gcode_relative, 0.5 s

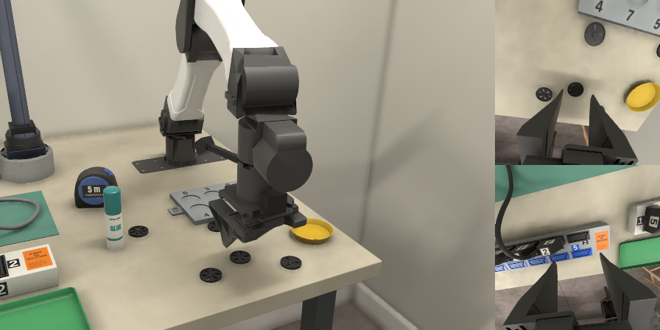R 396 -296 919, 2 1 -100, 0 100 1, 75. L 449 238 838, -4 3 -100, -1 100 3, 48. Camera 1037 -89 1230, -80 46 -38, 48 88 4

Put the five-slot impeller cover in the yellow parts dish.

T2 G91 G1 X4.7 Y-5.4 Z-25.6 A-2.0 B-0.5 C0.1 S48.0
